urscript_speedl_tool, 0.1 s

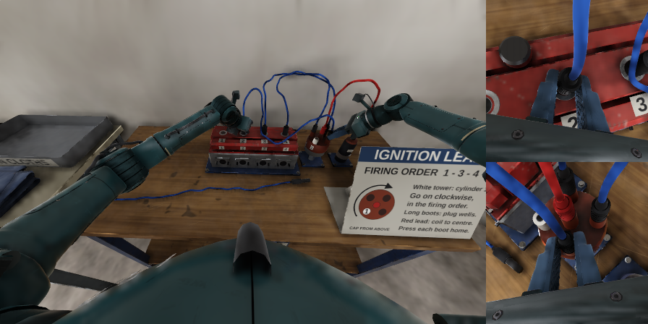R 359 400 526, -50 78 38, 61 0 80, 16. L 1 400 565, 28 76 58, 89 2 -46, 20. Base. Head 2 47. Camera 572, 0 73 69, 100 0 0

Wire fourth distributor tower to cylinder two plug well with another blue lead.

speedl(in_tool([-0.006, 0.000, 0.008, 0.00, 0.00, 0.00]), a=5) # right
rq_move(254) # right
speedl(in_tool([-0.006, 0.000, 0.008, 0.00, 0.00, 0.00]), a=5) # left
rq_move(254) # left
set_base([0.000, 0.000, 0.00])
set_head([0.00, 0.00])
